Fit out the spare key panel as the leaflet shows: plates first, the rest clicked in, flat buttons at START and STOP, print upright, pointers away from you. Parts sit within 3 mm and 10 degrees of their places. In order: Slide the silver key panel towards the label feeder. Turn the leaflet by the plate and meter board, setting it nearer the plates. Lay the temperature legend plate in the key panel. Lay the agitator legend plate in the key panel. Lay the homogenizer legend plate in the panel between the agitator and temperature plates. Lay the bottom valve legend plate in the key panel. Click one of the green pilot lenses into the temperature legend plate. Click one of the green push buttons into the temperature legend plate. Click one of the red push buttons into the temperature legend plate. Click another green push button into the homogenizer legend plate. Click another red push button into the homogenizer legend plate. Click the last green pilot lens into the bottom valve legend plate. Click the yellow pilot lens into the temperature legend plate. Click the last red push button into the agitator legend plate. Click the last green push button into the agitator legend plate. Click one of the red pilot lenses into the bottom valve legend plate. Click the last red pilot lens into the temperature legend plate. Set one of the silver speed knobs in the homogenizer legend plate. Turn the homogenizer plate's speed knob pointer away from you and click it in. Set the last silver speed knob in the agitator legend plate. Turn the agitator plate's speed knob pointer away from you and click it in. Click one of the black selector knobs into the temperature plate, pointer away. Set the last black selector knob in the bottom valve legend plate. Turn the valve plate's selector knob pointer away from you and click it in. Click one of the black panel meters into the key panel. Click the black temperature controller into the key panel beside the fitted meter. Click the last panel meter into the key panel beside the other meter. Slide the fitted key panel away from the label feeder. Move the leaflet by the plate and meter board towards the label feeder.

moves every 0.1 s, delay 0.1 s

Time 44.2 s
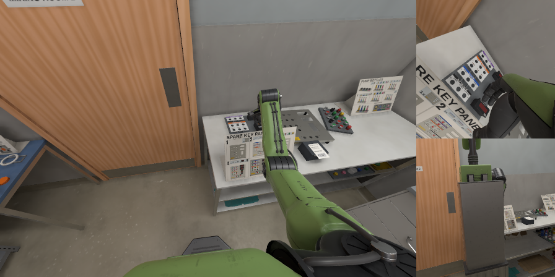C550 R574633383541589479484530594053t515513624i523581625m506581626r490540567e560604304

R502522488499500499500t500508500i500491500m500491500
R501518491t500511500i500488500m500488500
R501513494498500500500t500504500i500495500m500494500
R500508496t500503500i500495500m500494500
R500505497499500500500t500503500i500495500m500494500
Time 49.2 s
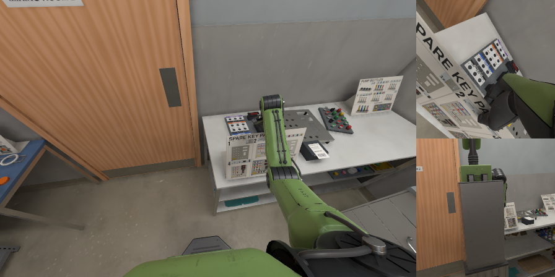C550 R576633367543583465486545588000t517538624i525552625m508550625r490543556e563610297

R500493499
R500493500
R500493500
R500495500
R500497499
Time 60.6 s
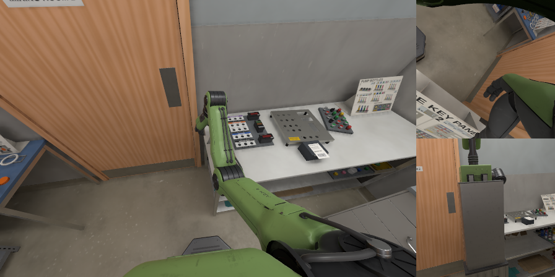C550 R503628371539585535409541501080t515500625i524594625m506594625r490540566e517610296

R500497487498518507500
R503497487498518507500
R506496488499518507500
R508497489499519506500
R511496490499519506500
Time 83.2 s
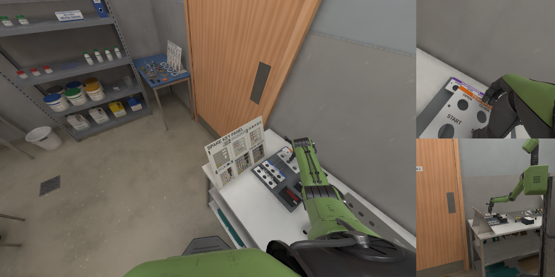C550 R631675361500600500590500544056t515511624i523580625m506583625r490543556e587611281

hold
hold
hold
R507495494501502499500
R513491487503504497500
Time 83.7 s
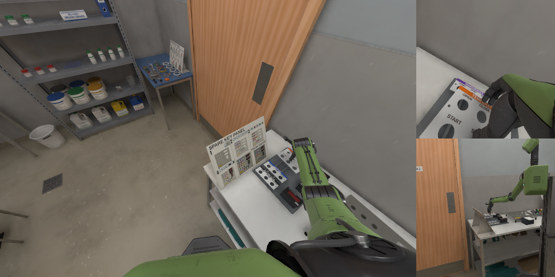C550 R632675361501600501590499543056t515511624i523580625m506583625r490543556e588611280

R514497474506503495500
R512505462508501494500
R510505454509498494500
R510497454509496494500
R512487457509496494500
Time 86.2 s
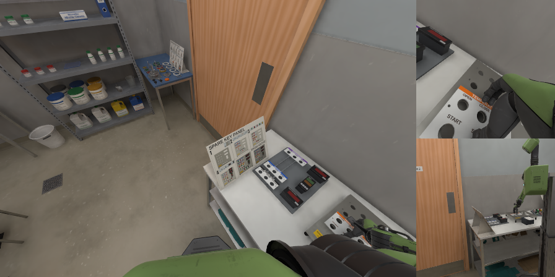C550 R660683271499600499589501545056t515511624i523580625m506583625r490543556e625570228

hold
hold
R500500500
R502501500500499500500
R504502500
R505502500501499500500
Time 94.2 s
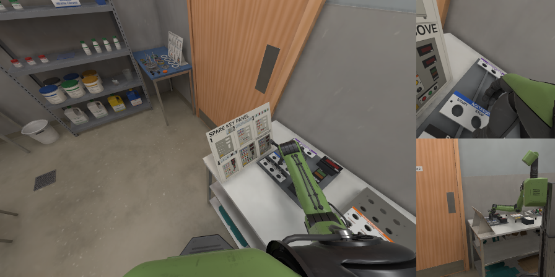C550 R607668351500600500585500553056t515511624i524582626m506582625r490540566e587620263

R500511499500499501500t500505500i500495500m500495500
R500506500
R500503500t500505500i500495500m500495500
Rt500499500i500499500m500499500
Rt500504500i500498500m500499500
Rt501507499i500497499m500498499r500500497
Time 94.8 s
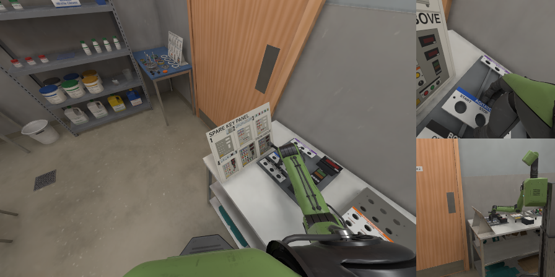C550 R607671351499600500585500553048t515514624i524578626m506577625r490540566e586621263

R499500500t501508499
Rt501508499i500496499m500496499r500500497
R500500500r500500497
Rt500505500i499496500m500496500
Rt500505499i499497500m500496500r500500497
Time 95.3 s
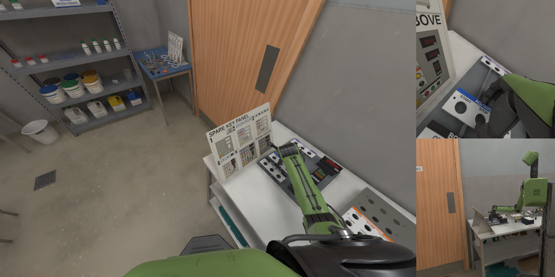C550 R607670351499600500585500553039t516521624i524573625m506575624r490540561e586621263

Rr500501497
Rt500505499i500498500
R500500499r500501498
R500497499500501500500r500501498
R500492500500502500500
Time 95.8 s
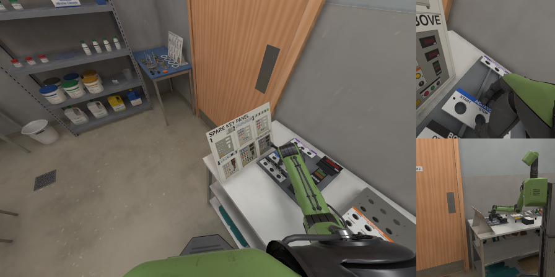C550 R607670351500600500585500553038t515521624i523573625m506575625r490541558e586621263

R500486500500503500500
R497478503500502499500r500501499
R493470507
R487464513500498499500
R482461518500495500500
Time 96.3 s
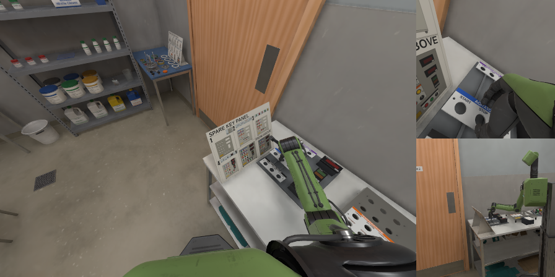C550 R604658354501600500586499552038t515521624i523572625m506575625r490543556e587619266

R480461520500494500500
R483463518500494500500
R486468515499495500500
R488474512500496501500
R491483508500497501500
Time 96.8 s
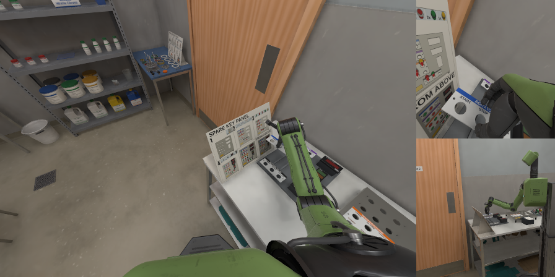C550 R597641362500600500581500559038t515521624i523572625m506575625r490543556e584617275

R496493504
R499498501
R500500500
hold
B500500498
B500500491
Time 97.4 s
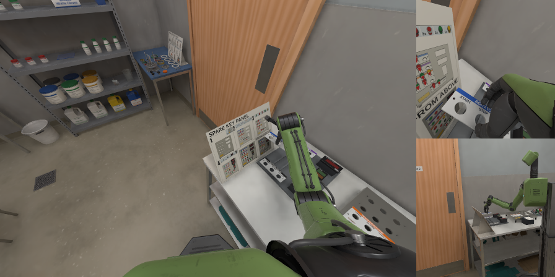C550 R595638363500600500580500561038t515521624i523572625m506575625r490543556e582616279

B500500481
B500500471
R501500499 B500500462
R501500499 B500500453
B500500445
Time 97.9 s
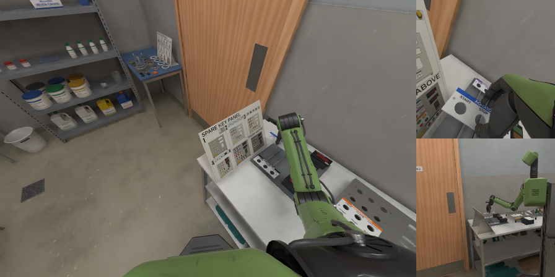C550 R595638363500600500580500561038t515521624i523572625m506575625r490543556e584616277

B500500439
R501499499500500500500 B500500433
B500500428
B500500423
B500500419
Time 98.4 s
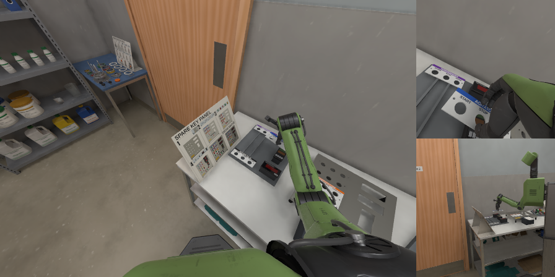C550 R595638363500600500580500560038t515521624i523572625m506575625r490543556e584616276

B500500417
B500500416
B500500416
B500500417
B500500419
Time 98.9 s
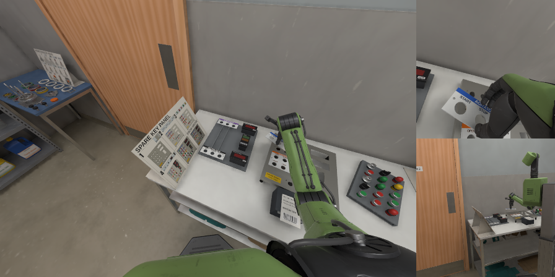C550 R595638363500600500580500560038t515521624i523572625m506575625r490543556e584616276

B500500422
B500500426
B500500432
B500500438
B500500445
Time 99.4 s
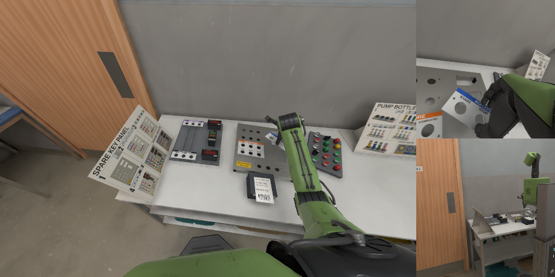C550 R595638363500600500580500560038t515521624i523572625m506575625r490543556e582616279

R499500500 B500500453
B500500462
B500500471
B500500479
B500500489
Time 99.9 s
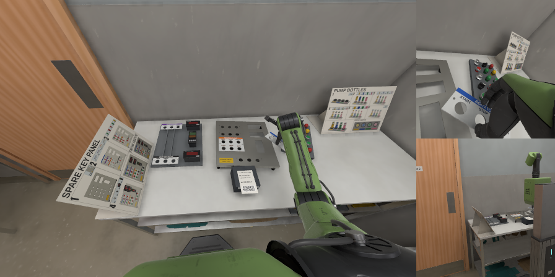C550 R595638363500600500580500560038t515521624i523572625m506575625r490543556e583616278

R499499501
hold
hold
hold
R500500499
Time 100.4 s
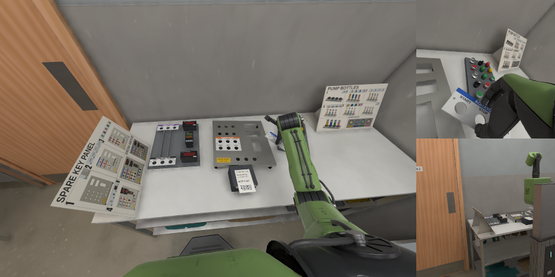C550 R595638363500600500580500561038t515521624i523572625m506575625r490543556e582616279

hold
hold
hold
R492496508500497501500
R484493518500493502500
R476492528499489503500
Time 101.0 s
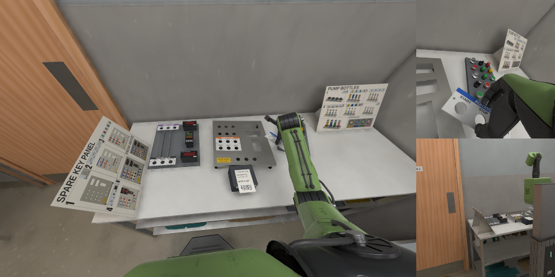C550 R593637365499600500578501563038t515521624i523572625m506575625r490543556e580615282

R471492534499487503500
R467491538500485503500
R465490539500485503500
R464488538500484503500
R463487537501484502500
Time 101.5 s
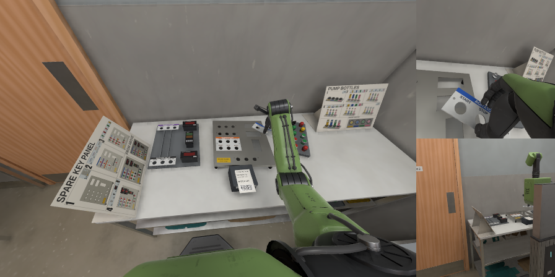C550 R579633382494600498562506579038t515521624i523572625m506575625r490543556e569611294

R462487536501484501500
R461486535501484501500
R460485533501484500500
R459485531502484500500
R457484529502484500500
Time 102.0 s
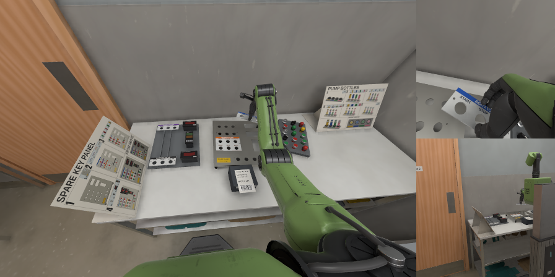C550 R559626401493600496536506593038t515521624i523572625m506575625r490543556e555598309

R456484526502484499500
R458484523502485499500
R462485519502487499500
R468486515503490499500
R474489511503492499500
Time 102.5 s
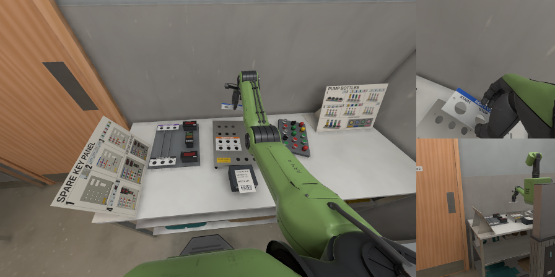C550 R537618414496600497509503600038t515521624i523572625m506575625r490543556e543582319

R485494506502495499500
hold
R499500500
hold
hold
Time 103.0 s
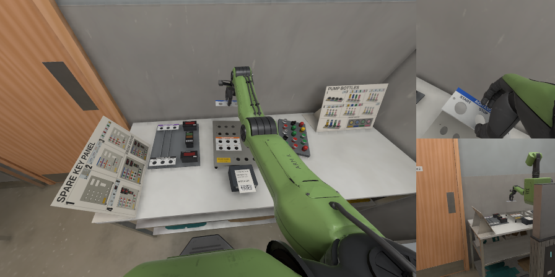C550 R531615417497600500501500600038t515521624i523572625m506575625r490543556e539576321

R500503500e500502500
R500509500e500507500
R500515500e500514500
R500521500e500519500
R500523500e500520500
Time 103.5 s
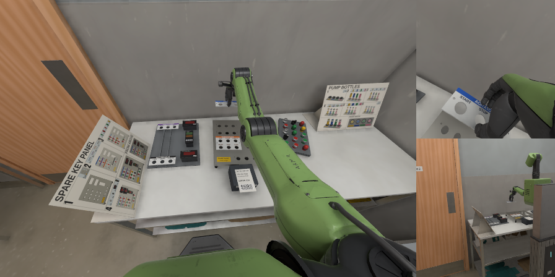C550 R530616417497600500501500600038t515521624i523572625m506575625r490543556e539577321

R500521500e500519500
R500519500e500518500
R500517499e500518500
R500515499e500517501
R500516500e500516501
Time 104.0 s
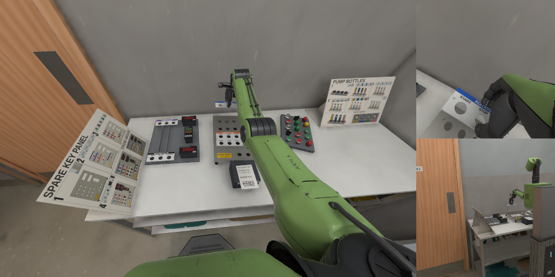C550 R530617417497600500501500600038t515521624i523572625m506575625r490543556e539577320

R500517500e500517501
R500516500e500517501
R500516500e500517501
R500517500e500517501
R500518500e500518500
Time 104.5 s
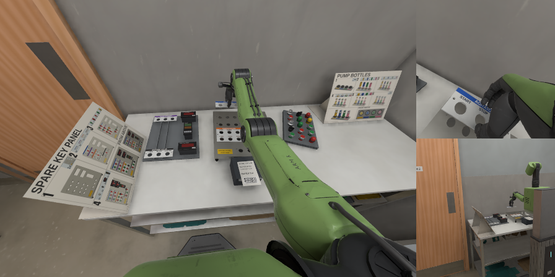C550 R530617417497600500501500600038t515521624i523572625m506575625r490543556e539577320

R500519500e500518500
R499518500e500518500
R499517500e500518501
R499518500e500519501
R500519499e500520500
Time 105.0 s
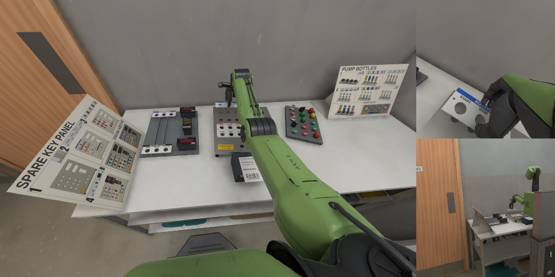C550 R530617417497600500501500600038t515521624i523572625m506575625r490543556e539578320

R500517499e500518500
R500515500e500515501
R500512500e499515502
R500507500e500512501
Re500505501
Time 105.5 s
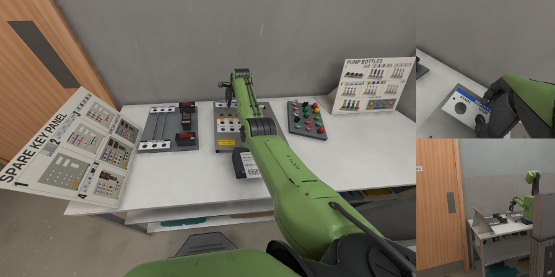C550 R530616417497600499501501600038t515521624i523572625m506575625r490543556e539577320

R500499500500500500500
hold
hold
hold
R501501501
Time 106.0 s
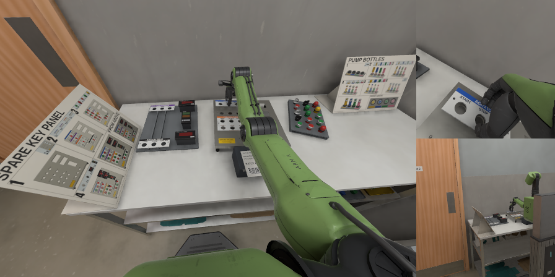C550 R530615417497600499501501600038t515521624i523572625m506575625r490543556e539576320

R502502502
R503503503500501500500
R503504503
R502504502
R501504501
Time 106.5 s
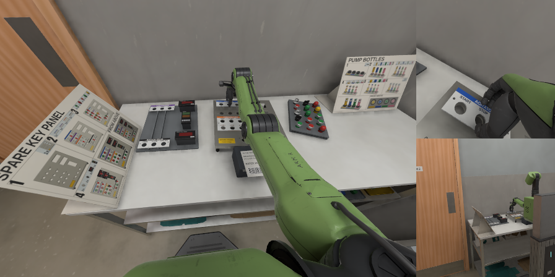C550 R532617418497600499502501600038t515521624i523572625m506575625r490543556e539574321

R500505500
R500505500
R500505500
R500504500
hold
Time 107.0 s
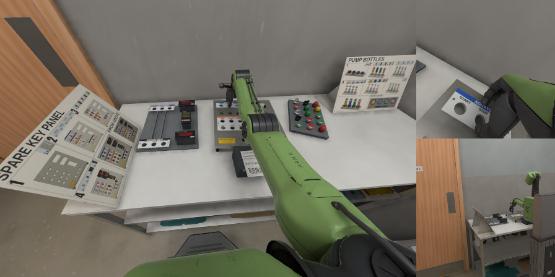C550 R532619418497600500502501600038t515520624i523572625m506575625r490543556e540574321

hold
Rt501504500i500499500m500497500r500500501
Rt501500500i500503500m500501500r500499504
Rt500495500i500507500m500505500r500500507
Rt500493500i500508500m500506500r500500507
Rt500492501m500506501r500499505
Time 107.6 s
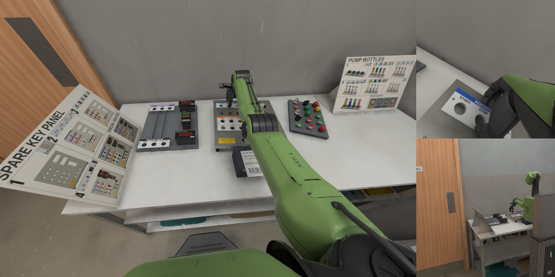C550 R532619418497600500502500600045t515518624i523578625m506578625r490542562e540574321

Rt500492501m500502501r500498504
hold
Rt500498500
Rt500501500
Rt500502500m500501500
R499501499
R499500499
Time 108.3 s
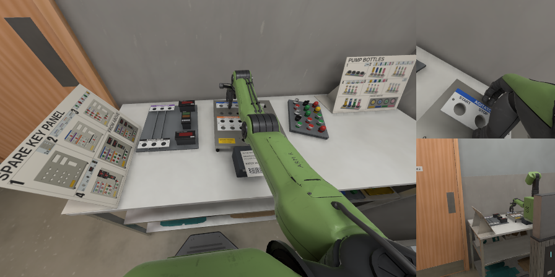C550 R532619418497600500502500600053t515512625i523580625m506580625r490540566e540574321

R499496500
R499491500
R499485500
R500481500
R508481499500502500500t500499500i500502501m500501500
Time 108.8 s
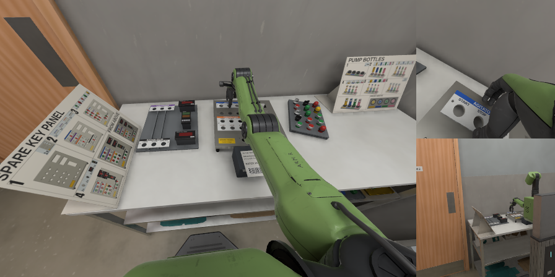C550 R532616418497600499502501600053t515513625i523580625m506581625r490540566e539574321

R522485496498505500500
R536492492497509500500
R547497489498512500500m500501500
R551501487498514501500
R553499485499515500500
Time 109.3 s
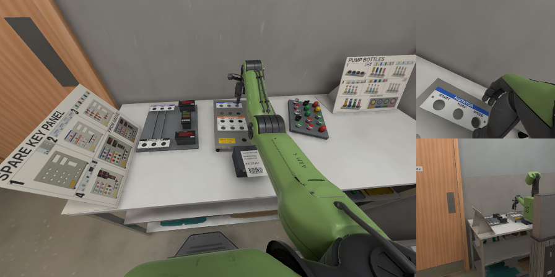C550 R545609415497600497514503599055t515512625i523582626m506582625r490540566e546576321

R552496483499515500500
R551495481500515500500
R550494479500516500500
R549496476500516499500
R549497474500516499500
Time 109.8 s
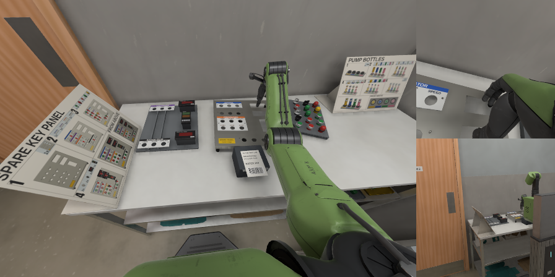C550 R572608406495600498541504591055t515512625i523582626m506582625r490540566e560584316

R548498473500516498500
R546498474500515498500
R542498475500514498500
R536497478500512498500
R530496482500509498500
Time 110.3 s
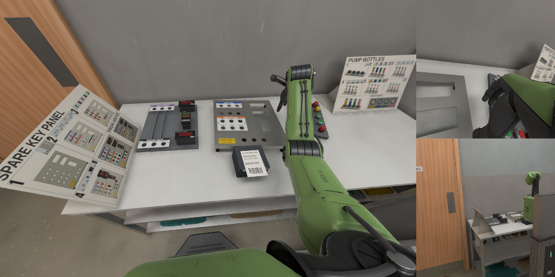C550 R596606393497600499565502576055t515512625i523582626m506582625r490540566e574590308

R521497488500506498500
R510499494500503499500
hold
hold
hold
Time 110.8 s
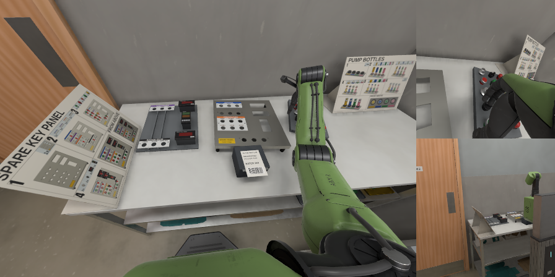C550 R605605388500600500572500569055t515512625i523582626m506582625r490540566e580591305

B500500505
B500500513
B500500524
B500500533
R498500500 B500500542
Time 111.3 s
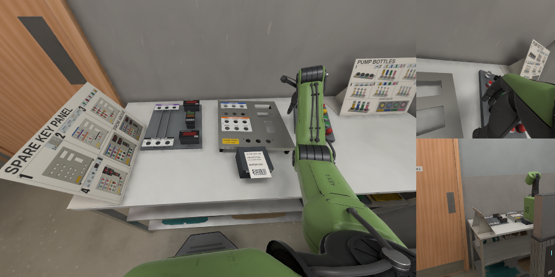C550 R605605388500600500572500570055t515512625i523582626m506582625r490540566e580591305

R498500500 B500500550
B500500558
B500500565
B500500571
R499499501 B500500575
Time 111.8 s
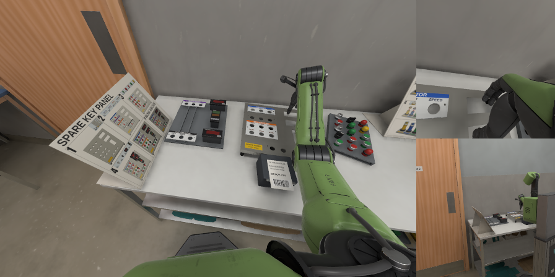C550 R605605388499600500572501570055t515512625i523582626m506582625r490540566e579591305

B500500579
B500500582
R499500500 B500500584
B500500584
B500500583
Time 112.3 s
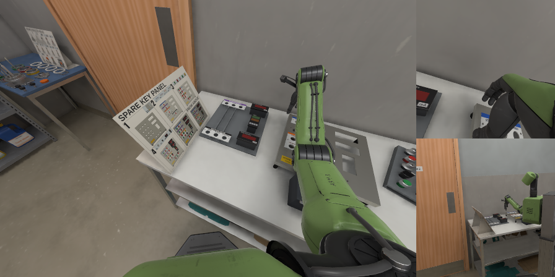C550 R605605388499600500572501570055t515512625i523582626m506582625r490540566e579590305

B500500582
B500500578
B500500574
B500500569
B500500563
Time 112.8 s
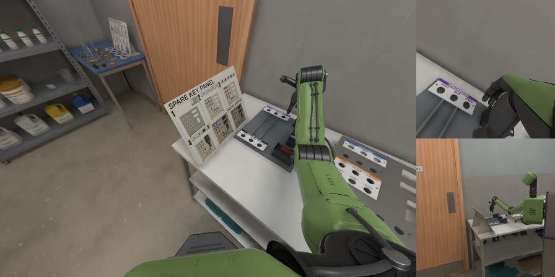C550 R605605388499600500572501570055t515512625i523582626m506582625r490540566e579591305

R500500500 B500500556
B500500548
R501499499 B500500540
B500500530
B500500520
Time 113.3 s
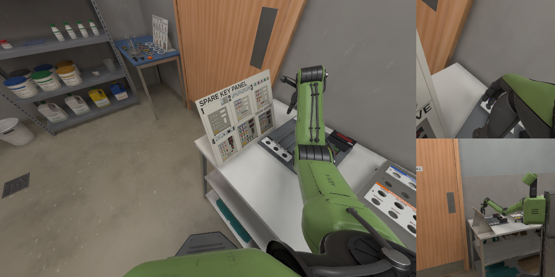C550 R605605388500600500572500570055t515512625i523582626m506582625r490540566e581591304

B500500511
R501500500
hold
hold
hold
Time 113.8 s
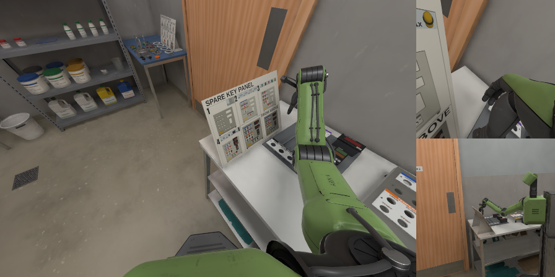C550 R605605388500600500572500569055t515512625i523582626m506582625r490540566e580591305

hold
R500498500
R500491500e500491500
R500484500e500484500
R500481500e500481499
R499486499e500485499
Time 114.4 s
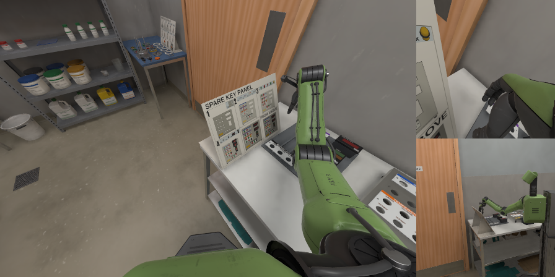C550 R605605388500600500572500570055t515512625i523582626m506582625r490540566e580590305

R500493500
R500499500
hold
hold
hold
R509504500499501500500
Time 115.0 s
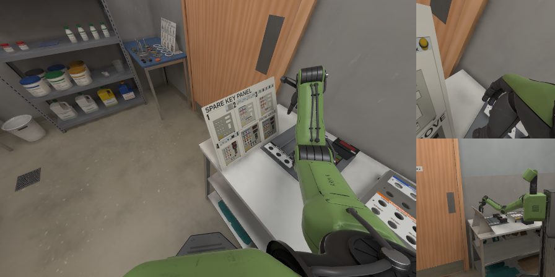C550 R605605388500600500572500569055t515512625i523582626m506582625r490540566e580591305

R520511501498503500500
R532517500498505500500
R540520499498507500500
R543523498498507500500
R544525496499506500500
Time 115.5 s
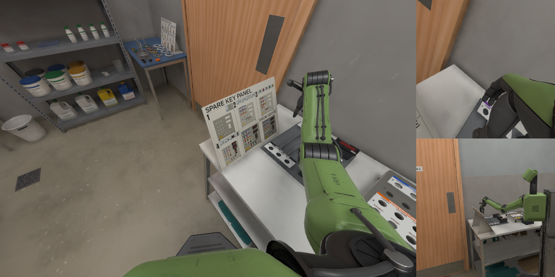C550 R620613387499600496577503563055t515512625i523582626m506582625r490540566e584586305

R543523494500506499500
R543518492502506499500
R539515491502505498500
R532514491502504498500
R522515493
